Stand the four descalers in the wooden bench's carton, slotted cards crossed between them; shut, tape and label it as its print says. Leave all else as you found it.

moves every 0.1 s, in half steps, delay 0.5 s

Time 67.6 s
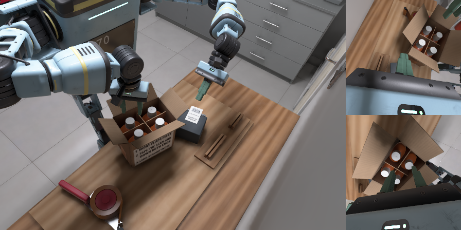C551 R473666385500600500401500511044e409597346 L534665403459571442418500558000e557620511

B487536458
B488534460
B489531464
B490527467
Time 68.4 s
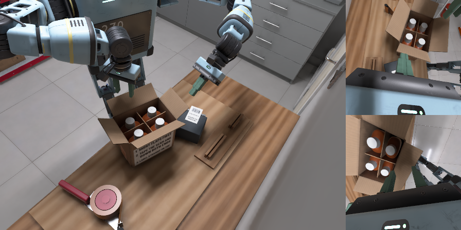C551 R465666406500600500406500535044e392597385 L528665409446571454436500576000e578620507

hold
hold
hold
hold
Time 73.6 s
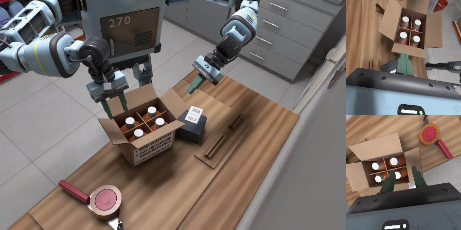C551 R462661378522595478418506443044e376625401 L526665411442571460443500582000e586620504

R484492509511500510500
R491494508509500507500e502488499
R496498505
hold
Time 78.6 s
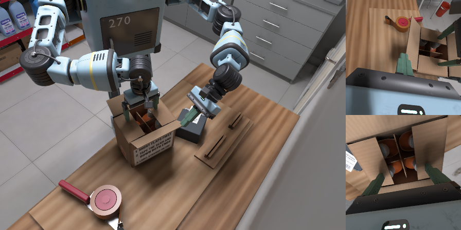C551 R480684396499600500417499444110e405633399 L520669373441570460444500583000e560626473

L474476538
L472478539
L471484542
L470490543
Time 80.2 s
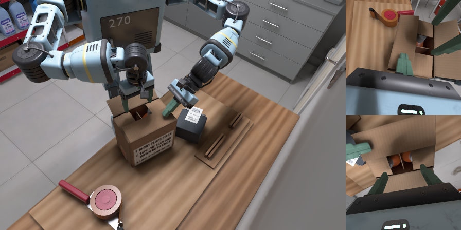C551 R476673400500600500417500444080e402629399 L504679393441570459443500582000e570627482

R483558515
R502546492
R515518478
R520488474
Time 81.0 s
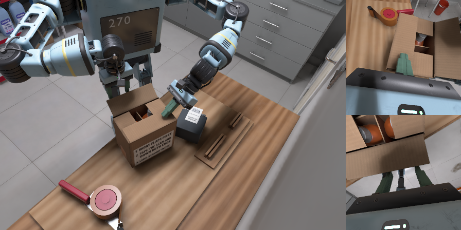C551 R457680414500600500417499444060e383633401 L503680393441570460444500583000e570628482

R530490460
R530498460
R528510461
R524522463
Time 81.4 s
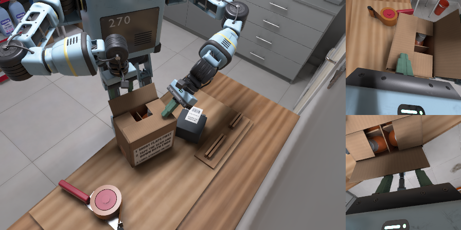C551 R462675408499600500417499444060e387630400 L503680393441570460444500583000e570627482

R520534467
R519540473 L501508497502500499511
R515542478 L498502501
R512538481 L494494510500500500540
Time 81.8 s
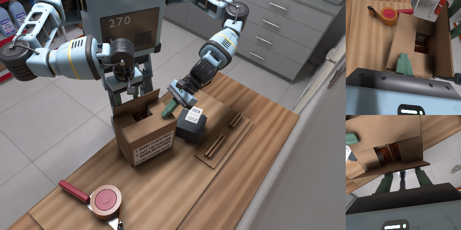C551 R467673401499600500417500444060e392628399 L503680393441570460444500583000e570628482

R508526486 L487490521500500500500
R505514493 L480498533
L483502526e507482508
L491506512
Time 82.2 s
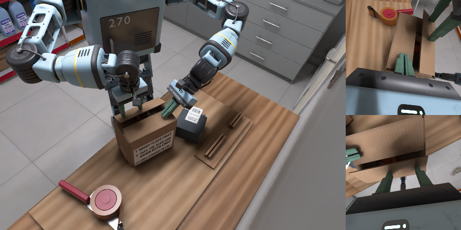C551 R471679394500600500418500443060e396631399 L503680393441570460444500583002e570628482

R501506497 L500504500
hold
hold
L502506499502500499503
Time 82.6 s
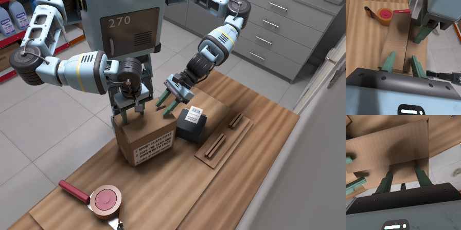C551 R473683392500600500418500443060e398633399 L500678398441570460443500582042e572625484

L500516500
L498522501
L500520500
hold
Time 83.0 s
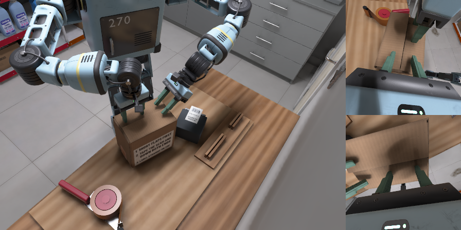C551 R473683392500600500418500443060e398633399 L499679400442570460443500582042e572623484

hold
R501490497 L502516499
R499474494 L502518499
R486452476497496499500 L503522501
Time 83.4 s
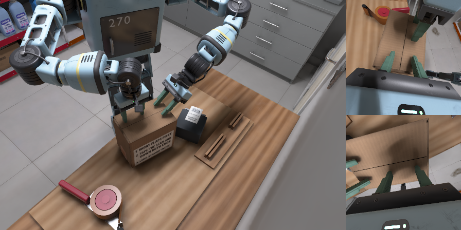C551 R473683392500600500418500443060e398633399 L499681400442570459443501582045e572624484

R467444452495490496503 L503526501
R450460423493484492500e449472500
R439486404493478492500
R434498395492478491500 L502526499
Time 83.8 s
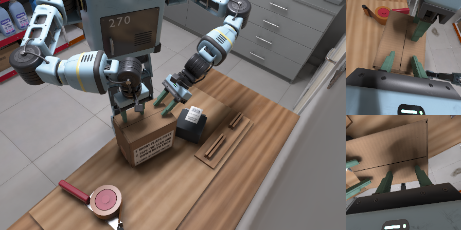C551 R473682391500600500418500443060e398633399 L499681400441570459443500582045e572625484

R433500393492478491504
R433500393490476492500
R436498394490476492500
R434500395490476492500
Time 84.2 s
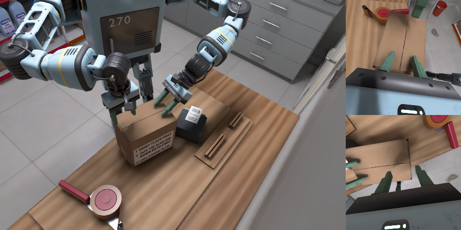C551 R465673379504600496423501436063e391627399 L499681400441569459443500582045e572625485

R435506397490476492503e486496504
R442530404492478491500e498504501
R450558418493482492500
R468592445495488496500
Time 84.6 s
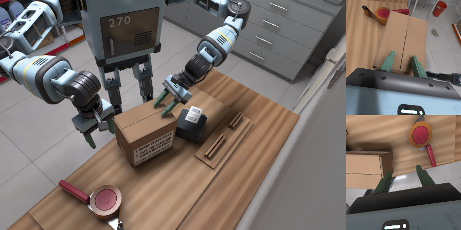C551 R450673357512599492436501423067e380627401 L499681400440569459443500582045e572626485

R487612470496494498500
R498616489
R503604498
R502576499
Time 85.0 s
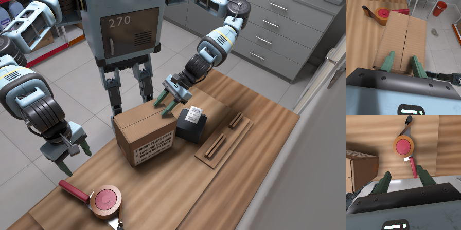C551 R436677335520597489449501414070e378628401 L499681400441569459443500582045e573626485

R502548499
R501522497
R502508499
hold
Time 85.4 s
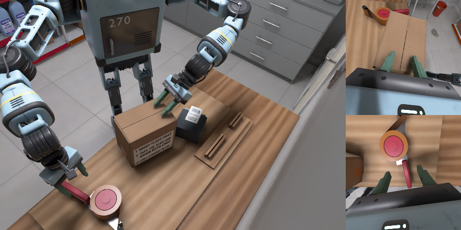C551 R433700330523597488453500412070e382637402 L499681400440569459443500582045e573626485

hold
hold
hold
R501502497
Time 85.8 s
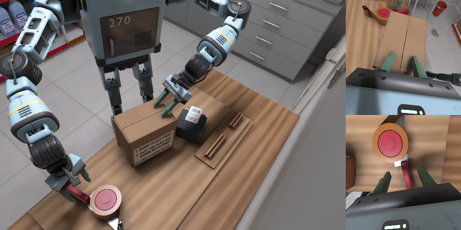C551 R433708330523597487453500412070e384642402 L499681400441569459443500582045e573626485

R502502496
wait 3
R500516496500500500495
R501532495500498500486
R501548495
R502558492500500500490
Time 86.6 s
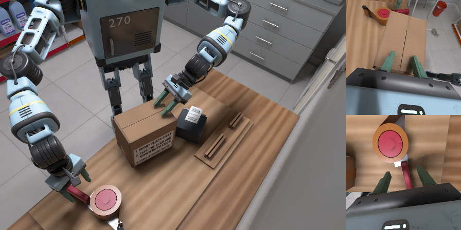C551 R433709330522597487453500412070e385643402 L499681400441569459443500582045e572626485

R501564495
R501564497500500500494
R501552497
R502540499
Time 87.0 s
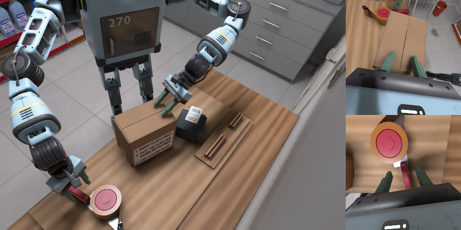C551 R433712329523597488453500412056e387644403 L499681400441569459443500582045e572626485

R502520499
hold
hold
R499502498500500500460
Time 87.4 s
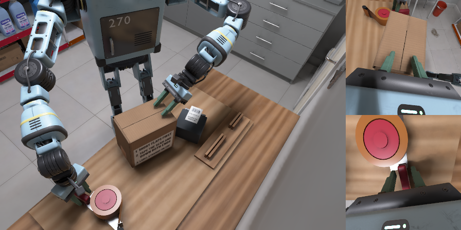C551 R433725328523597488453500412040e395650404 L499681400441569459443500582045e573626484

hold
hold
hold
hold
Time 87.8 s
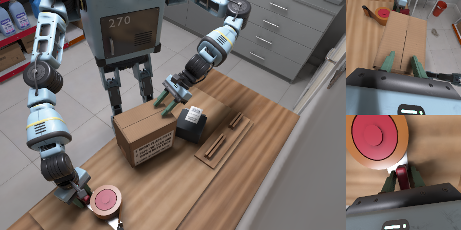C551 R433730328523597487453500412040e399652404 L499681400441569459443500582045e573626484

hold
R502486499
R501464497500498500500e468478493
R495432491495490499500
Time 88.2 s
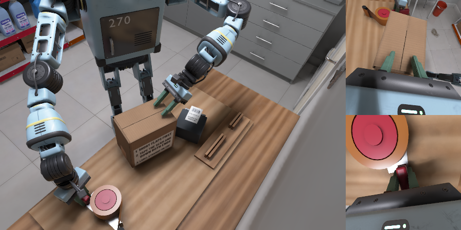C551 R433730328523597487453499412022e399652404 L499681400441569459443500582045e572626485

R485414490486482496500
R472434488476466495500
R464464482467452496500
R466482481461446497500
R472478479460446498500
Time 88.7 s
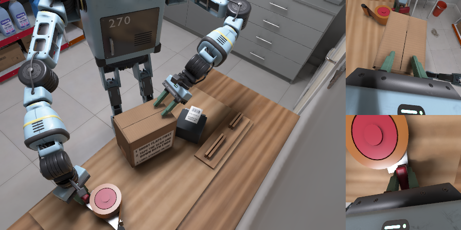C551 R433725328522597487455499411022e396650404 L499681399441569459443500582045e573626484

R478472483460448503500
R484466484456450505500
R491460489455452506500e450488518
R496456493456454507500e453484518
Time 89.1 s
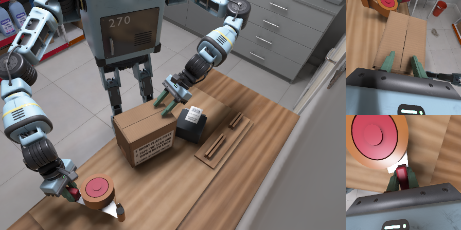C551 R426713326528593476482480404022e379645404 L499681400441569459443500582045e572626485

R502450499455456510500
R507448505454456513500
R514440513453458514500
R518436519452462517500
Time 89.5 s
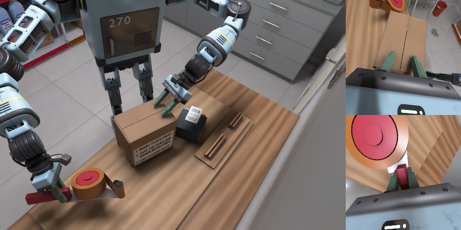C551 R422706322538584460521450416022e367645409 L499681399441569459443500582045e572626485

R523434528451464519500
R528432537449466520500
R532432546448468521500
R536432553449470523500
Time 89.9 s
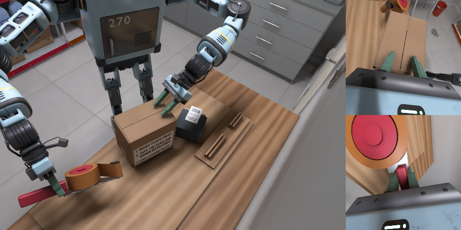C551 R423695323546571447551430450022e357641413 L499681399441569459443500582045e572626485

R538432561448472526500
R542432568446474527500
R545436578446478527500
R547440581447482529500
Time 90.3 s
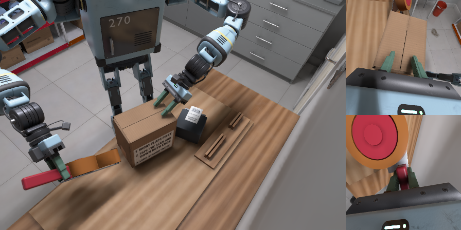C551 R428680330552556435570429495022e348637418 L499681399441569459443500582045e572626485

R544452572458486523500
R537464555470490515500
R533482536482494508500
R529494522
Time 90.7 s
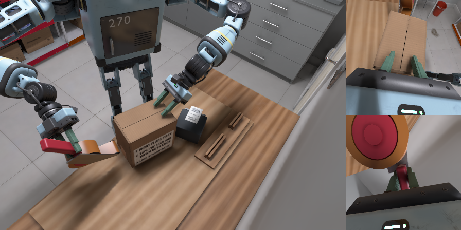C551 R437665344556539427580452536022e342635423 L499681399441569459443500582045e572626485

R524500514
R518500510
R513500506502498499500
R509500504
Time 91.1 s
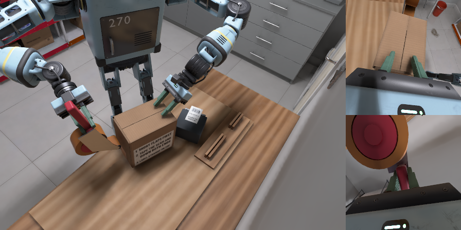C551 R445656359558526423581478554022e341636424 L499681400441569459443500582045e572626485

hold
hold
R506488503
R506476503
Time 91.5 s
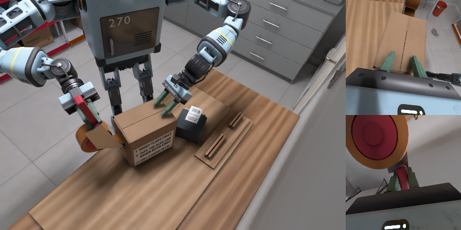C551 R449656362557525422582481554022e343638422 L499681399441569459443500582045e572626484

R506464503
R508458502
R508454502
R508454502
R508454502
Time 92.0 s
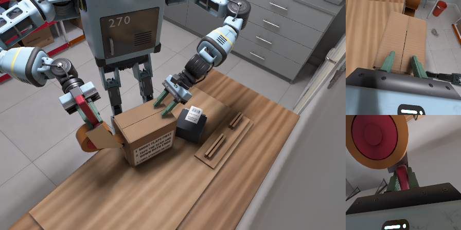C551 R449655362558525422582482555022e344638421 L499681399441569459443500582045e572626485

R508456502
R509456504
R509462504
R512480505
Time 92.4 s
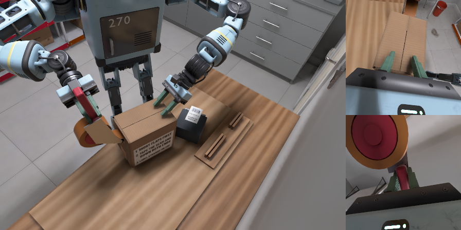C551 R450648362558526422582482555022e344635421 L499681399441569459443500582045e572626485

R517500509
R516512507
R509516504
R505512501
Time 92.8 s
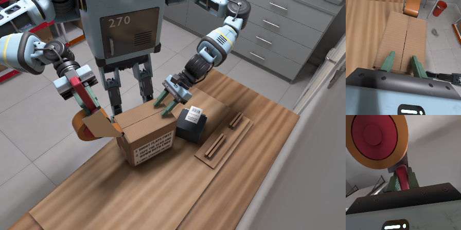C551 R451638363559526423581480555022e344633420 L499681399441569459443500582045e572626485

hold
R501504497499500503500
hold
hold
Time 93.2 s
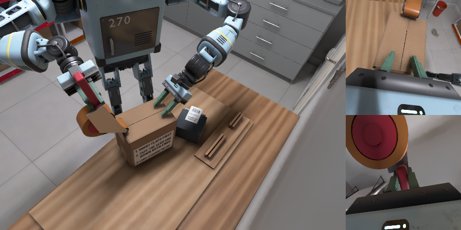C551 R453637364559525423581479555022e347633418 L499681399441569459443500582045e572626485

R517502509495500507500
R537500524490500515500e539506472
R573494545483500526500
R603492565477500536500 L505524501
R620496578473500541500 L508508502
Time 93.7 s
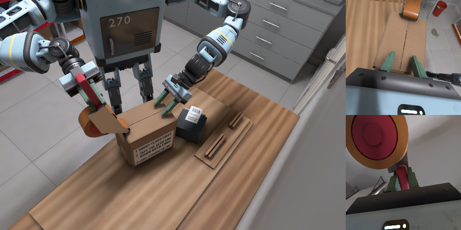C551 R454638365559525423581478555022e347634418 L499681400441569459443500582045e572626485

R625500582473500541500 L516490507
R626510584473500541500 L538472522
R624516585473498541500 L564456534499500498497e543474554
R623524588475498540500 L580470546e548484567
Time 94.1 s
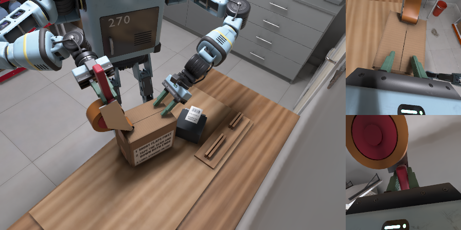C551 R461636370556525421583489555022e356635412 L498681400441569459443500582045e572626485

R621530584476500537500 L586490547e547500572
R617538582476500537500 L587502546e541510574
R614544579476500537500 L587506546500500500496e536512574
R607548576476500535500 L587504546e531510572
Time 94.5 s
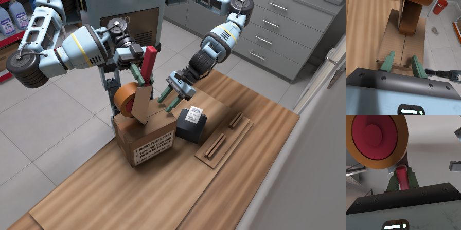C551 R490635389547524415579531553022e394637400 L504677403442571460443500582045e575624488

R599546570480498530500 L587508549e525510571
R578530554490498515500 L587504546e519508568
R553516539498500504500 L587506546502500499497e517506564
R537512527 L587508546e513506562
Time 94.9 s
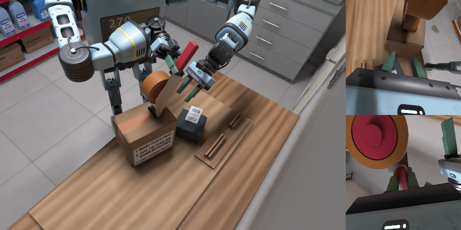C551 R515640406540520410564564543022e431633405 L523674414442571460443500582038e585622503

R526510517 L587508546e510506557
R507506505498498501500 L587500546e506502554
R490514494 L587508549502500499496e505504548
R484508488 L586508547e502502543
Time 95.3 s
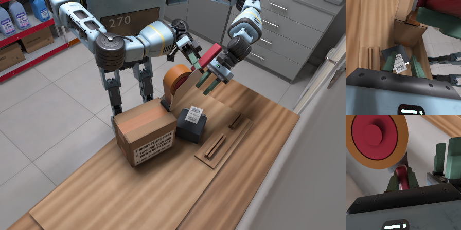C551 R534647419537515408549581533022e454631420 L542674424441570459444501583035e591624519

R484506488 L582506545e501500537
R493502495498500504500 L565504536
L546508527
L523502512
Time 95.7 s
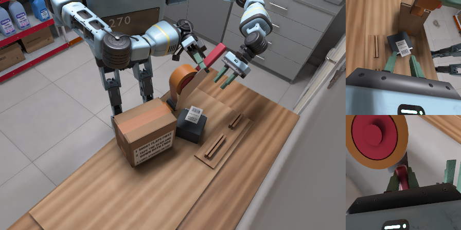C551 R538650422537516409551579534022e459633425 L561675435441570460444500583031e593625532

R495498496
L497502499
hold
hold
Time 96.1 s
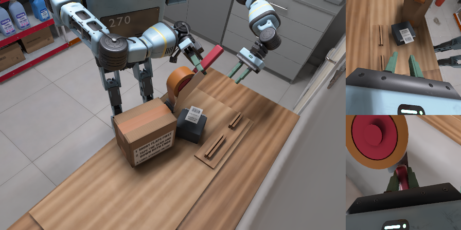C551 R536651420538516409551579535022e456634423 L576676443442570460443500583031e594625540

hold
L497502499
L496502498
hold
hold
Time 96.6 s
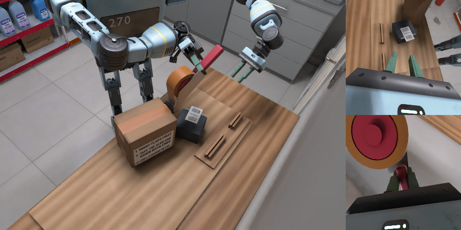C551 R536651420538516409551579535022e456634423 L579676445442570460444500583031e594625541

hold
R495508496
R494518494
R494526494
R495530496
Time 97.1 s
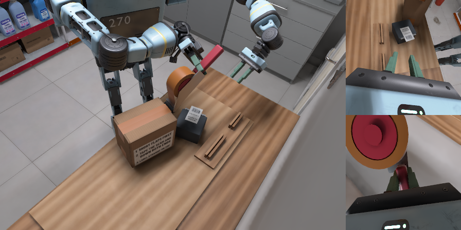C551 R536651420538516409551579535022e456634423 L578676445442570460444500583031e594626541

R495532496
R497532495
R497530495
R494528494496502505500
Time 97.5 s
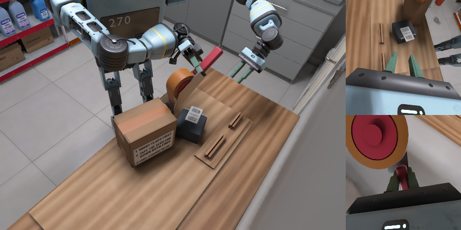C551 R536653420538516409551578535022e456635423 L578676445442570460444500583031e594626541

R481512488502502496500
R469492479509500488500
R465482476512500484500
R468482477509500488500
